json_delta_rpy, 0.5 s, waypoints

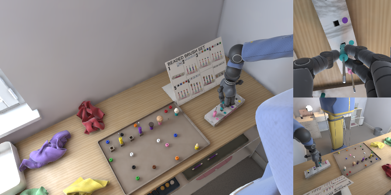R 541 -608 113, 0 0 -100, -92 39 0, 6, tips 0 -16 177, 15 14 178, -15 11 178. Base. Camera 133 215 1258, 50 -36 -79, -64 -77 -6

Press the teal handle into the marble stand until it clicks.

{"arm": {"position": {"x": -0.7, "y": 0.0, "z": -16.6}, "rotation": {"roll": 0.8, "pitch": -0.5, "yaw": -2.4}, "grip": 0.00, "thumb": {"thumb_x": 0.0, "thumb_y": 3.3, "thumb_z": -1.2}, "index": {"index_x": 0.0, "index_y": -4.1, "index_z": -1.7}, "middle": {"middle_x": 0.0, "middle_y": -1.3, "middle_z": -0.7}}}
